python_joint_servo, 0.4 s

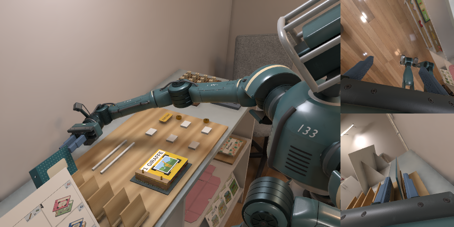R joints 67 47 -85 34 5 63 -89, 663 -378 126, 66 75 -10, 68 -65 -34, 30. L joints 139 67 -123 109 -69 97 -142, 393 339 265, 0 0 -100, 0 -100 0, 110. Torso joints 358. Base. Camera 633 662 827, -25 -83 -49, -96 28 2
right.servo_j([1.167, 0.828, -1.478, 0.595, 0.088, 1.092, -1.557])
right.gripper.move(0.030)
left.servo_j([2.432, 1.167, -2.146, 1.902, -1.202, 1.692, -2.477])
left.gripper.move(0.110)
torso.move(0.358)
base.move(0.000, 0.000, 0.000)

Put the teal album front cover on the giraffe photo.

right.servo_j([1.167, 0.818, -1.477, 0.582, 0.087, 1.095, -1.558])
right.gripper.move(0.000)
